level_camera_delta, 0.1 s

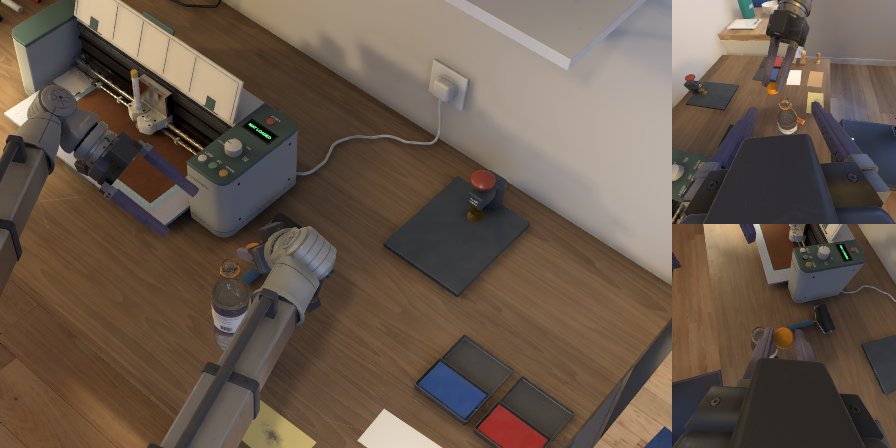R -60 1400 1091, -34 73 60, 87 0 50, 31. L -185 1343 1121, 79 48 -38, -44 0 -90, 80. Camera 1643, 4 77 63, 100 -5 0

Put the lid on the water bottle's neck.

R481500494500529501490 L500500501500500500500
